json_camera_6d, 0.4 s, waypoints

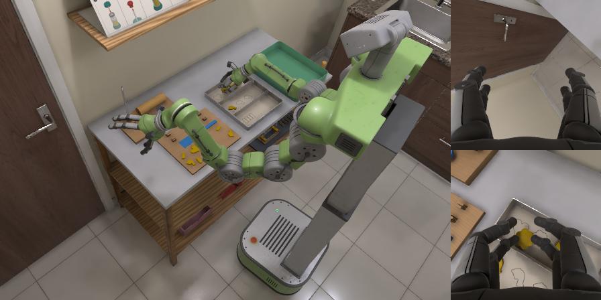R -7 -336 1799, -66 32 68, 23 -78 58, 27, tips 18 -22 146, 18 22 147, -18 16 147, -18 -20 148. L -332 -49 1203, -81 25 54, 57 58 58, 126, tips 18 74 147, 18 -74 147, -18 -74 147, -18 74 147. Base. Camera 2190, 8 -58 -81
{"right": {"position": [-0.007, -0.336, 1.799], "rotation": [-0.716, -0.541, -0.441, 0.229, -0.779, 0.583], "gripper": 0.027, "thumb": [0.018, -0.022, 0.146], "index": [0.018, 0.022, 0.147], "middle": [-0.018, 0.016, 0.147], "ring": [-0.018, -0.020, 0.148]}, "left": {"position": [-0.332, -0.049, 1.203], "rotation": [0.162, -0.775, 0.611, 0.571, 0.578, 0.583], "gripper": 0.126, "thumb": [0.018, 0.074, 0.147], "index": [0.018, -0.074, 0.147], "middle": [-0.018, -0.074, 0.147], "ring": [-0.018, 0.074, 0.147]}, "base": [0.000, 0.000, 0.000]}

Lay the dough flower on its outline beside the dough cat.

{"right": {"position": [-0.005, -0.342, 1.814], "rotation": [-0.718, -0.535, -0.444, 0.222, -0.782, 0.583], "gripper": 0.028, "thumb": [0.018, -0.022, 0.146], "index": [0.018, 0.022, 0.147], "middle": [-0.018, 0.015, 0.146], "ring": [-0.018, -0.018, 0.147]}, "left": {"position": [-0.332, -0.049, 1.203], "rotation": [0.162, -0.775, 0.611, 0.570, 0.578, 0.583], "gripper": 0.126, "thumb": [0.018, 0.074, 0.147], "index": [0.018, -0.074, 0.147], "middle": [-0.018, -0.074, 0.147], "ring": [-0.018, 0.074, 0.147]}, "base": [0.000, 0.000, 0.000]}
